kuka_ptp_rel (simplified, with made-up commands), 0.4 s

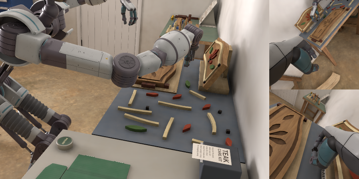R joints 114 3 -64 62 81 -68 -23, 869 249 55, 1 5 -100, 25 97 5, 7, tips 24 38 133, 27 74 135, 9 55 83. L joints 133 112 -77 104 115 -79 -37, 452 683 176, 0 0 -100, -86 51 0, 26, tips 22 -35 153, 30 -81 154, 6 -81 154. Torso joints 274. Camera 721 -1272 609, -9 89 -44, 99 13 6

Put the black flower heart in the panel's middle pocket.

R: PTP_REL {A1 -2.29, A2 4.95, A3 -1.53, A4 18.26, A5 -3.35, A6 -1.12, A7 11.75}
R: GRIP(2.7)
L: PTP_REL {A1 -0.01, A2 -0.01, A3 -0.07, A4 -0.06, A5 0.02, A6 0.03, A7 -0.07}
L: GRIP(25.6)
